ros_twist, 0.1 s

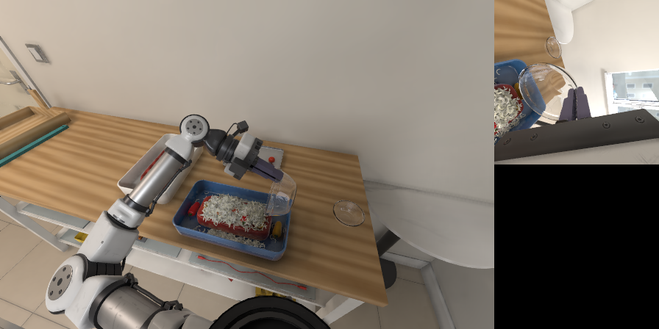R 594 42 209, -1 -91 -42, -1 -42 91, 4. Base. Head 16 43. Camera 250 22 561, 70 20 -68, 27 -96 0

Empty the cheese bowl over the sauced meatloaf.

twist: {linear: {x: 0.101, y: -0.114, z: -0.013}, angular: {x: 0.72, y: 0.01, z: -0.01}}
gripper: {position: 0.000}
cmd_vel: {linear: {x: 0.000, y: 0.000}, angular: {z: 0.00}}
head: {pan: 0.00, tilt: 0.00}
